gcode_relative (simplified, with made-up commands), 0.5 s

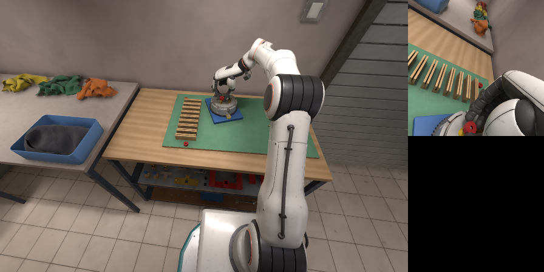R 752 132 900, 2 2 -100, 32 95 2, 17, tips 20 44 177, 34 83 179, 8 81 178, -14 61 79, -31 60 72. Base. Head 5 52. Camera 17 164 1466, 62 6 -78, 9 -100 0

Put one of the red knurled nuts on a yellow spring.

G91 G1 X0.1 Y0.6 Z-0.8 A0.0 B0.0 C0.0 S28.0
M100 (thumb) 0.8 -3.2 -0.7
M100 (index) -0.6 8.8 -0.7
M100 (middle) 0.0 8.2 0.1
M100 (ring) 0.2 -2.4 5.3
M100 (little) -0.5 -2.0 4.0
